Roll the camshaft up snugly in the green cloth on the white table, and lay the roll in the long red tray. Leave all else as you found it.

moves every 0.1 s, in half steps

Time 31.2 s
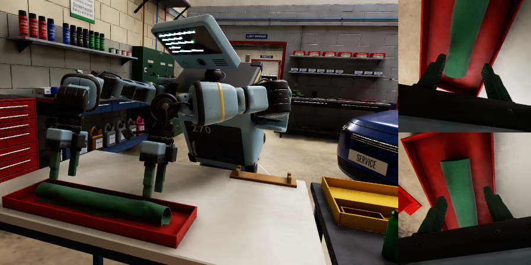C511 R410572430494598479525521595060e406513516 L476573409494598480525521595060e553513442

R517436553 L517436553
R517448548 L517448548
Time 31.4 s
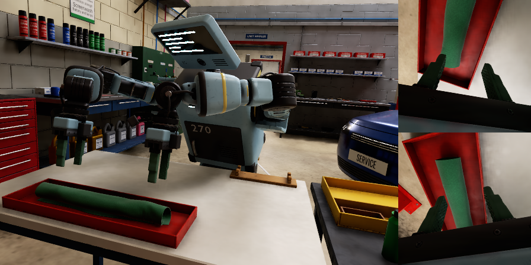C511 R412566435494598479525522595060e403508521 L478567415494598480525521595060e557509442

R512462536 L514462537e517470502
R506482519 L508482518e510480503
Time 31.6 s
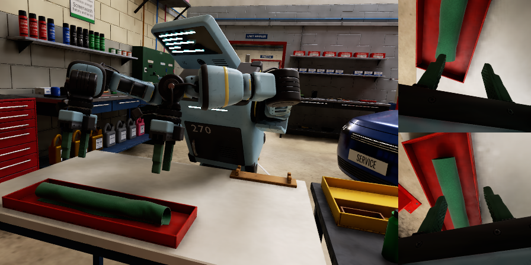C511 R413562439494598479524522595060e400506525 L479563419494598480525521595060e559505442

R502494505 L502496505
hold
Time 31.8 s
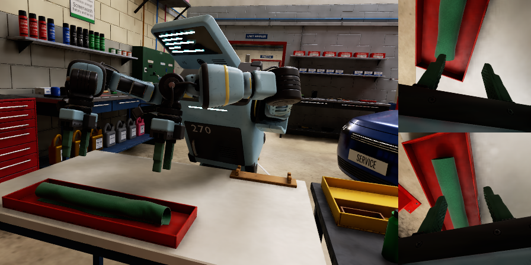C511 R413562439494598480524521595060e400505525 L479563419494598480525521595060e559504442

hold
hold
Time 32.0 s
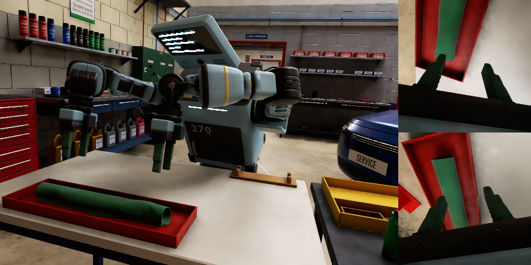C511 R413562439494598480525521595060e400505525 L479563419494598480525521595060e559504442

hold
hold
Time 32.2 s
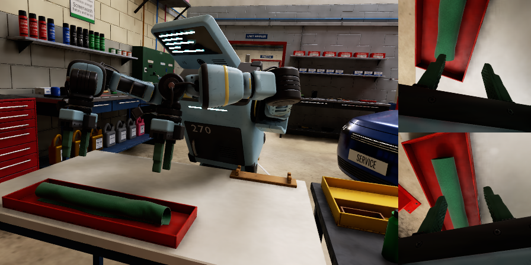C511 R413562439494598480525521595060e400505525 L479563419494598480525521595060e559504442

hold
hold
